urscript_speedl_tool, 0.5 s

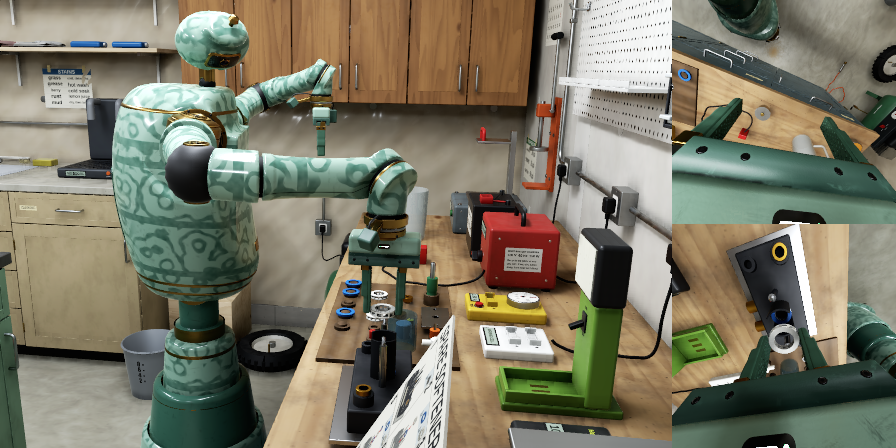R 81 374 957, 0 100 1, -99 0 15, 40. L -41 232 1829, 0 100 0, -4 0 100, 110. Base. Camera 542, 0 24 97, 100 -1 0

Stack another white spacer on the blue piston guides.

speedl(in_tool([0.010, -0.004, 0.041, -0.01, 0.00, -0.08]), a=5) # right
rq_move(180) # right
speedl(in_tool([0.000, 0.000, 0.000, 0.00, 0.00, 0.00]), a=5) # left
rq_move(0) # left
set_base([0.000, 0.000, 0.000])
